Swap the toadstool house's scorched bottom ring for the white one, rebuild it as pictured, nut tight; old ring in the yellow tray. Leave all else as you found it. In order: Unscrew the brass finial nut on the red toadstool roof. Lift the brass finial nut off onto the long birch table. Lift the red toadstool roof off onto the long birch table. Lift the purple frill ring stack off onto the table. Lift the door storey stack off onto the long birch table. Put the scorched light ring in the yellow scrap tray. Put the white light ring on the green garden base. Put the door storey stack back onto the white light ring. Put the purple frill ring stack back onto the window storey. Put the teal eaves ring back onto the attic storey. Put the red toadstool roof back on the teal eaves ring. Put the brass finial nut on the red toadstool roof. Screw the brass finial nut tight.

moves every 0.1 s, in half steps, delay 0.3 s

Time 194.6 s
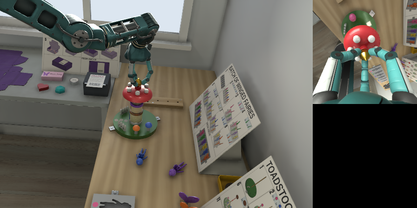C535 R497638486505599484536483408021t500481652i516509652m484509652e448577439

R499498498500596497500t500525486i470482477
R497498500500576497500
R497498500500548497500
hold
R497498500499504498500
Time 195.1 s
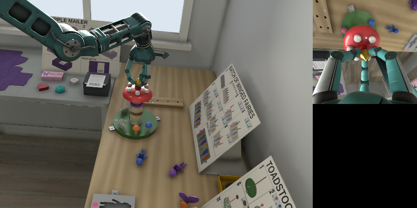C535 R497639486491599485452483414021t500481652i516509652m484509652e443582437

hold
hold
R497498500500500500500
hold
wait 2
R497498500499500498500t500516493i481488488m519488489
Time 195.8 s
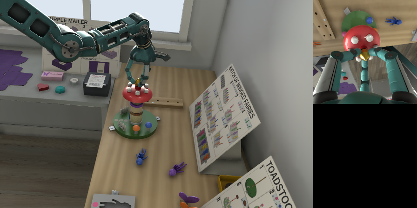C535 R497639486489599487444483419021t500481652i516509651m484509652e442582437

R496498501497498497500t500503499i496498499m504498499
R496498501497478497500t500499500i501500500m499500500
R496498501499452498500t500499500m499501500
R496500501500424500500t500499499i501500499m498501499
R497500500500404500500t500499499i500500499m497501500
R500498500500396500500t500495499i504502499m494503500
